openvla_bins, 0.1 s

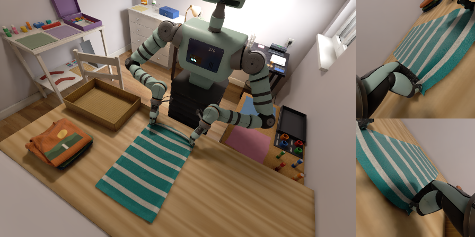R -141 24 988, -13 66 74, -28 69 -67, 0, tips 13 36 103, 14 48 105, 3 48 104. L 80 131 931, -13 66 74, 62 -53 58, 0, tips 13 -36 102, 15 -49 105, 4 -46 103. Base. Camera 794, 12 -65 -75

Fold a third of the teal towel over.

127 127 120 131 129 127 0 128 128 128 128 128 128 128 128 128 127 126 121 130 130 127 0 128 128 128 128 128 128 128 128 128 128 128 128
